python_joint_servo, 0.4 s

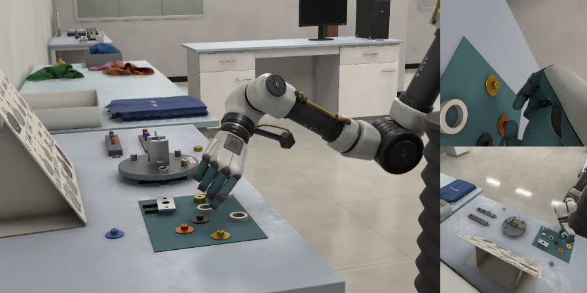R joints 18 11 106 45 -81 -78, 538 -189 42, 51 -3 -86, 18 98 7, 7, tips 17 31 106, 18 62 108, 6 44 74, -10 41 66, -22 39 60. Torso joints 327. Base. Camera 746 770 407, -23 -94 -25, -97 24 -2
arm.servo_j([0.310, 0.195, 1.849, 0.786, -1.422, -1.370])
arm.gripper.move(0.007)
arm.move_thumb(0.017, 0.031, 0.106)
arm.move_index(0.018, 0.062, 0.108)
arm.move_middle(0.006, 0.044, 0.074)
arm.move_ring(-0.010, 0.041, 0.066)
arm.move_little(-0.022, 0.039, 0.060)
torso.move(0.327)
base.move(0.000, 0.000, 0.000)

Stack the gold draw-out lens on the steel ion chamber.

arm.servo_j([0.329, 0.042, 1.826, 0.683, -1.535, -1.576])
arm.gripper.move(0.006)
arm.move_middle(0.006, 0.044, 0.075)
arm.move_little(-0.021, 0.039, 0.060)
